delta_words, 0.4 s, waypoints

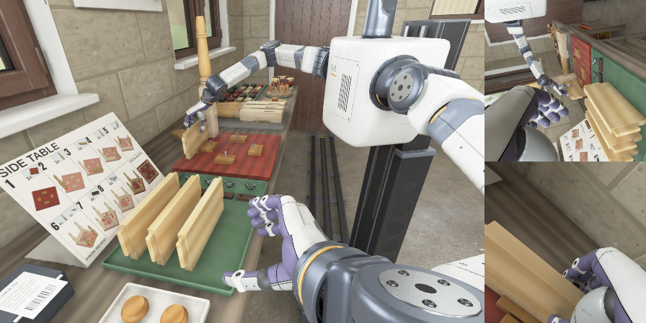R -222 420 1091, -1 100 -2, -99 -1 13, 33, tips 15 23 124, 21 71 126, 4 71 125, -13 71 122, -28 73 109. L 1 263 242, -73 53 43, -47 7 -88, 73, tips 15 -3 125, 21 -91 126, 4 -91 126, -12 -91 122, -27 -91 109. Base. Camera 1284, -2 47 88, 100 3 0

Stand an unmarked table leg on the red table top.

R right 1 up 37 near 1 tipaway 0 open 1t500500500i500500500m500500500r500500500l500500500 L left 13 down 12 away 33 tipnear 1 ccw 4 tipright 4 open 2t500501500i500499500m500499500r500500500l500498500 B500500500
